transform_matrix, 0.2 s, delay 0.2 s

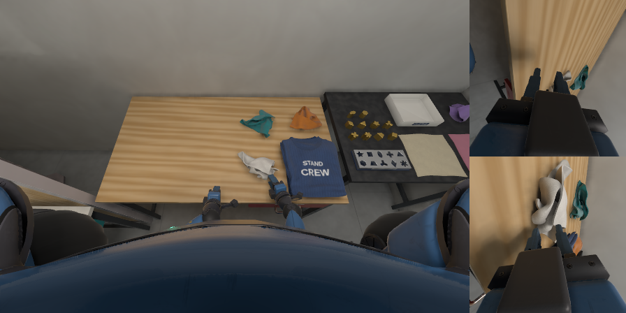R 410 -188 860, 82 21 -53, 52 13 85, 33. L 334 85 903, 67 -1 -74, 74 -2 67, 30. Base. Head 0 63. Camera 93 0 1743, 46 0 -89, 0 -100 0
right matrix: -0.246 0.517 0.820 0.410 0.969 0.132 0.208 -0.188 0.000 0.846 -0.533 0.860; gripper: 0.033
left matrix: 0.025 0.744 0.667 0.334 1.000 -0.022 -0.014 0.085 0.004 0.667 -0.745 0.903; gripper: 0.030
base: 0.000 0.000 0.000
head: 0.001 1.098

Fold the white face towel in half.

right matrix: -0.224 0.520 0.824 0.421 0.975 0.126 0.185 -0.184 -0.008 0.845 -0.535 0.858; gripper: 0.029
